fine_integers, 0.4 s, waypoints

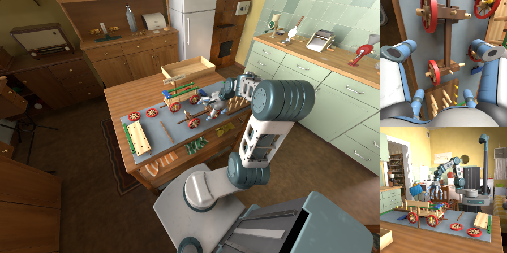R 362 -373 935, 46 -9 -88, 48 -81 33, 144, tips 0 -81 158, 82 0 158, 0 82 158, -81 0 158. Base. Camera -2 114 1494, 47 -40 -79, -65 -76 0
36228,-37289,93536,27198,8426,6257,14423,0,-8131,15751,8215,0,15782,0,8192,15781,-8088,0,15754,0,0,0

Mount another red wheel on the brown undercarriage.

45511,-29426,95536,27311,6256,4879,13634,0,-7921,15723,7944,0,15751,0,7923,15750,-7838,0,15731,-3,0,0
